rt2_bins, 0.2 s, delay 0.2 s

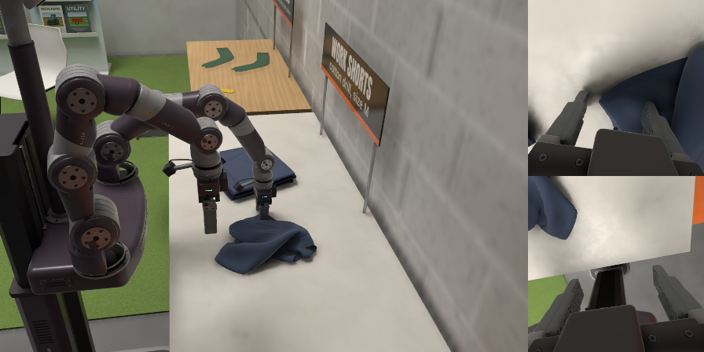R 321 -139 1122, 0 0 -100, 0 -100 0, 94. L 517 243 817, -1 0 -100, 1 -100 0, 72. Base. Camera 289 -1103 1857, 14 83 -54, 99 -16 2

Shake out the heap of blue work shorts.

0 128 128 128 128 128 128 0 128 128 128 128 128 128 58 128 128 128
